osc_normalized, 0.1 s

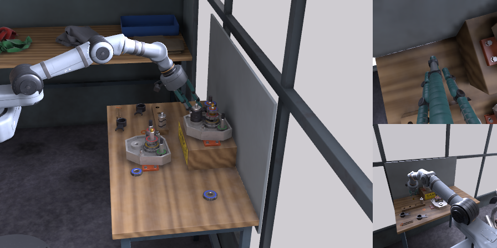R 861 141 75, 52 -2 -86, 40 -88 26, 39. Base. Camera 519 -1633 1020, 15 86 -49, 99 -16 2

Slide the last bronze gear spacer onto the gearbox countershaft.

[0.002, 0.000, -0.037, 0.000, 0.000, 0.000, 0.39, 0.000, 0.000, 0.000]
